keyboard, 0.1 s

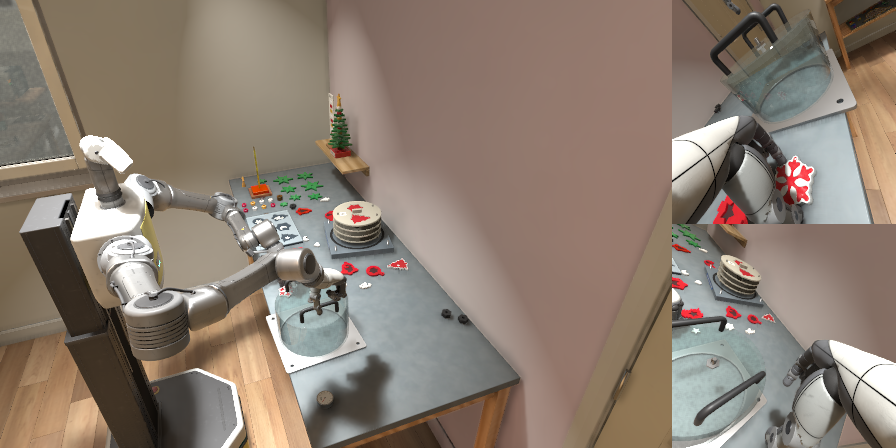R -48 814 904, 0 100 0, 71 0 71, 38, tips 13 14 134, 16 88 135, 7 47 80, -11 43 71. L -212 1029 1225, 1 100 -1, -76 2 65, 37, tips 12 -11 134, 16 -82 135, 7 -47 76, -11 -44 67. Base. Camera 1845, -2 52 85, 100 3 0

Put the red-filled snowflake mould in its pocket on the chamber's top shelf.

L> x14 middle 0 0 -1 ring 0 -1 -2
